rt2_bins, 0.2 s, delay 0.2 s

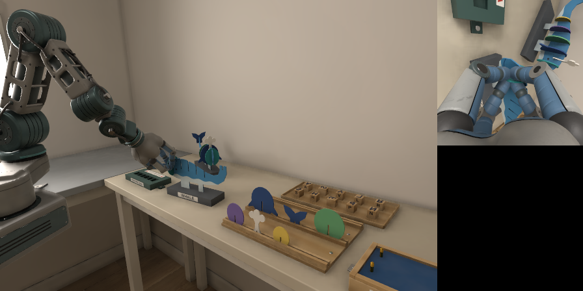R 482 -197 101, 69 -20 -69, 27 -82 50, 2, tips 0 -11 156, 11 0 157, 0 11 157, -11 0 156. Base. Camera -316 -695 383, 91 35 -24, 35 -94 -6

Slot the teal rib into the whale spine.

0 128 128 127 128 128 128 255 128 128 129 128 128 128 128 128 128 128 128 128 128 128 128
